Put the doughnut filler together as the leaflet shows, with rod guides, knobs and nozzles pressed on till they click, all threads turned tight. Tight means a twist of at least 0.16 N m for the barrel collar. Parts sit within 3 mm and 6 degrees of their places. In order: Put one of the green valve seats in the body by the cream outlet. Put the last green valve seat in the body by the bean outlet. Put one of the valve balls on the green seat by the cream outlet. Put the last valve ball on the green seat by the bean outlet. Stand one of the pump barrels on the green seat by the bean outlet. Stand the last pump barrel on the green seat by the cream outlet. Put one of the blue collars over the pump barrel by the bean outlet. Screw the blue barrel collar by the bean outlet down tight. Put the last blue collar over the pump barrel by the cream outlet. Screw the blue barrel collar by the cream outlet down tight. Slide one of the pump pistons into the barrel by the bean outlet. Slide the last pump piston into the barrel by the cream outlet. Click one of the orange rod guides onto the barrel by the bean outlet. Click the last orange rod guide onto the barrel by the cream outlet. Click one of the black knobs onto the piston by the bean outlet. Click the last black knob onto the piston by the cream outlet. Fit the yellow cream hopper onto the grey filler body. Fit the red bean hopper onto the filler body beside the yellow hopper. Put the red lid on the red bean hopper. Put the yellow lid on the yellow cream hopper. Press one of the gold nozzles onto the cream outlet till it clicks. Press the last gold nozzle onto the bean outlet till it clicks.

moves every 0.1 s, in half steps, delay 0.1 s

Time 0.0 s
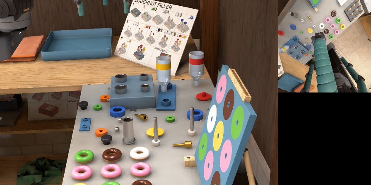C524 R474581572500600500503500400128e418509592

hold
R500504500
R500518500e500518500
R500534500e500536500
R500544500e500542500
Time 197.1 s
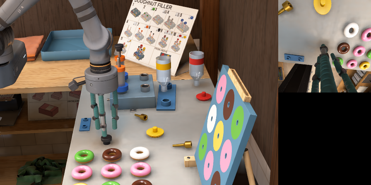C524 R467677577500600500584500446047e438551580

R500544500e520532497
R500540500e516528497
R500522500e510516498
R500506500e500506498
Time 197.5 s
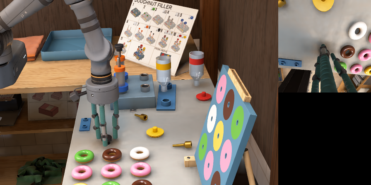C524 R467686577500600500584500446047e442557579

hold
hold
R500500500500500500478
hold
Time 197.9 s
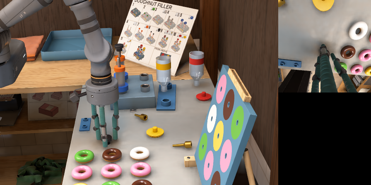C524 R467686577500600500584500446047e442558579

hold
hold
hold
hold
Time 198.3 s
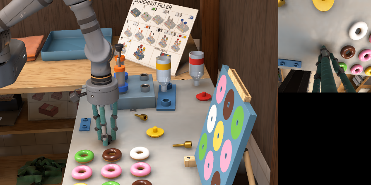C524 R467686577500600500584500446034e442558579

hold
hold
R500496500
R500478502
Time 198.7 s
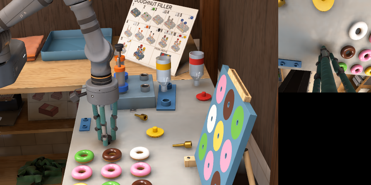C524 R467686577500600500584500446034e442558579

R500456504
R499430512
R503414524
R506412542
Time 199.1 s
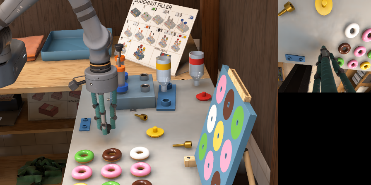C524 R467674579501600500584499446034e437551580

R508420558
R511434575
R512446585
R514454591
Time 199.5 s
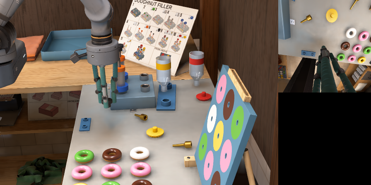C524 R469657593500600500584500446034e429541588

R514458593
R512460593
R512458593
R512458593
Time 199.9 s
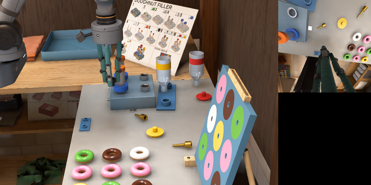C524 R471648613500600500584500446034e427537599

R514458593
R514460593
R514460591
R512460591
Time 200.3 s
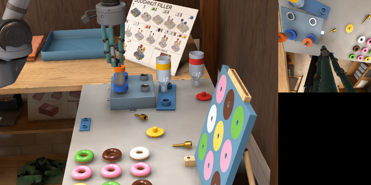C524 R474638634500600500584500446034e427536609

R512464587
R509486564
R506508538
R503512514
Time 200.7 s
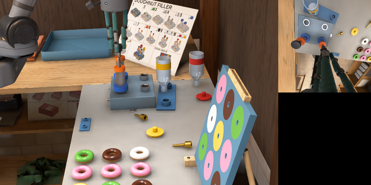C524 R476633650500600499584500446034e430537619

hold
hold
R500500500
R500502500
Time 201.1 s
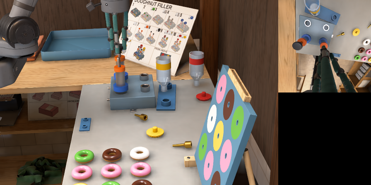C524 R476634651500600500584500446034e431537621

R498512500
R498522498
R498524498e504510498
R498522500e506512500
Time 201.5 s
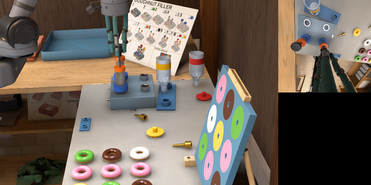C524 R476637651500600500584500446034e432538621

R500518500
R500516500
R500510500
hold
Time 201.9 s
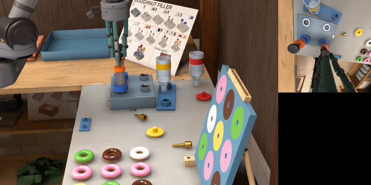C524 R476641651500600500584500446034e433540621

hold
R500510500
R498518500
R498526500
R498532500498500502500
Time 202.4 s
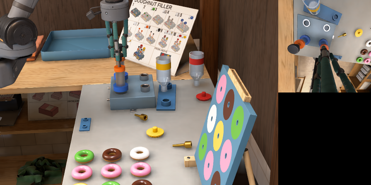C524 R476641651501600501584499446034e433540621

R498532500
R498530500
R496520500
R496510500
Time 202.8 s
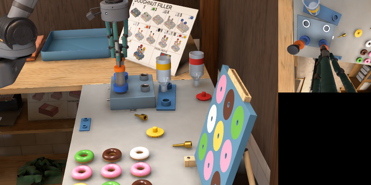C524 R477642651502600500584498446034e433540622

R496508500
hold
hold
R496508500500500504539
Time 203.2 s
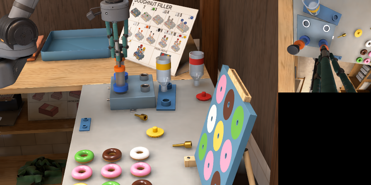C524 R477642651502600500584498446034e433540622

hold
hold
hold
hold
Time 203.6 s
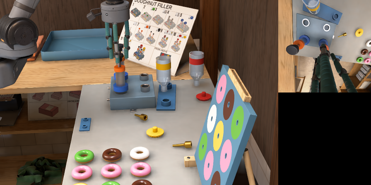C524 R476643651500600500584500446052e433540622

hold
R500500500
hold
R500488500
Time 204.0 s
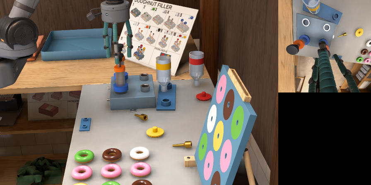C524 R476643651500600500584500446073e433540622

R500464500
R518456509
R551466524
R578486539
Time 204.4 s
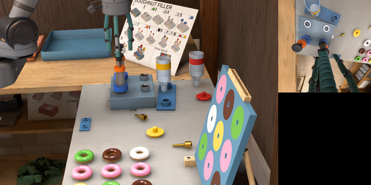C524 R479635652500600500584500446073e432539621

R590510546
R594522546
R596524546
R596524546
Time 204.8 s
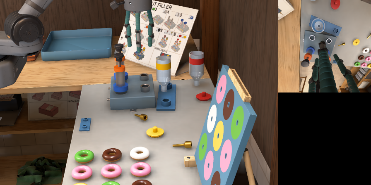C524 R498637662499600500584501446073e447548632

R596526548
R580530539
R551536526
R526528511
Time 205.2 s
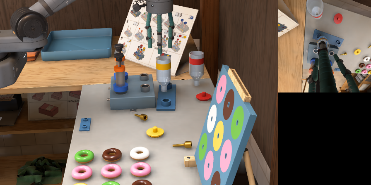C524 R516643671499600500584501446073e463564645

R510512502
hold
hold
hold
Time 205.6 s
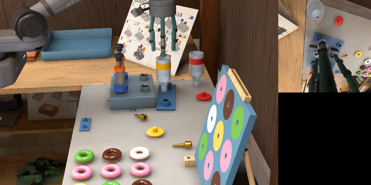C524 R518645672500600500584500446073e465569647

hold
R500516502
R498532502
R498544502
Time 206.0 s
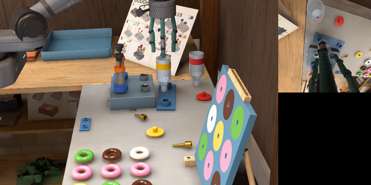C524 R518648673500600500584500446073e465569647

R498544502
R500538502
R500530500
R500516500
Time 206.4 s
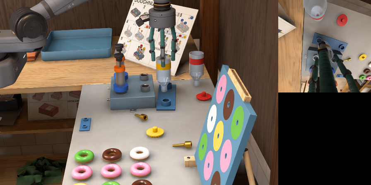C524 R518657673500600500584500446073e466572647

hold
R500500500
hold
R500500500500500500481
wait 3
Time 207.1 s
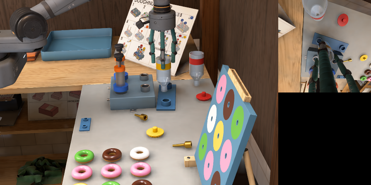C524 R518658673500600500584500446073e466572647

hold
hold
hold
hold
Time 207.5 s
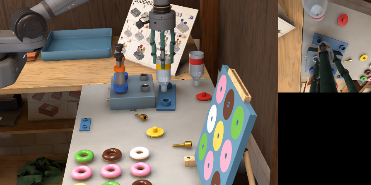C524 R518658673500600500584500446057e466572647

R500498500
R500480500
R498458496
R487434485
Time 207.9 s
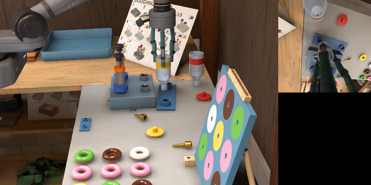C524 R518655673500600500584500446056e466572647

R473422471
R458432452e462438452
R447450438
R439464429
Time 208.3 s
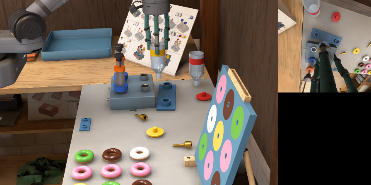C524 R511640665501600500584499446056e460560640

R439476433
R454498452
R475516473
R490516490
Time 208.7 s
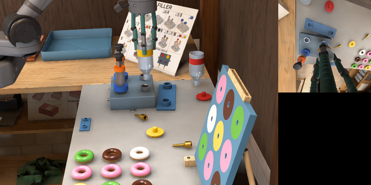C524 R500637652501600500584499446056e449548628

R498506498
hold
hold
R500514500
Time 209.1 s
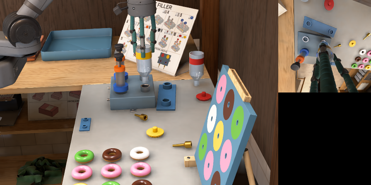C524 R499638652500600500584500446056e448548627

R500528502
R500526502
R500518500
hold
